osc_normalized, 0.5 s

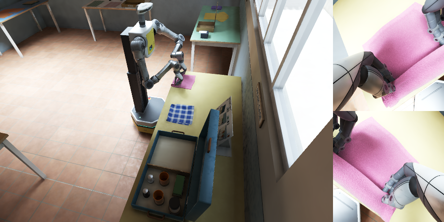R 413 -97 27, -44 -3 -90, 89 6 -45, 4, tips 17 39 135, 25 60 135, 6 59 136, -11 54 131. L 414 82 28, -45 2 -89, -89 4 45, 4, tips 17 -40 135, 25 -58 135, 7 -61 135, -11 -54 132. Base. Camera 819 -1765 1326, -22 67 -71, 96 26 -5

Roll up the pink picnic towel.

[0.042, 0.002, 0.004, 0.035, -0.353, 0.090, 0.74, -0.001, -0.043, 0.004, 0.001, 0.038, 0.001, 0.000, 0.042, -0.004, 0.000, 0.065, -0.001, 0.042, 0.000, 0.002, -0.035, -0.344, -0.082, 0.72, -0.005, 0.053, 0.006, 0.003, -0.051, 0.005, 0.001, -0.026, 0.005, 0.000, -0.065, -0.003, 0.000, 0.000, 0.000]
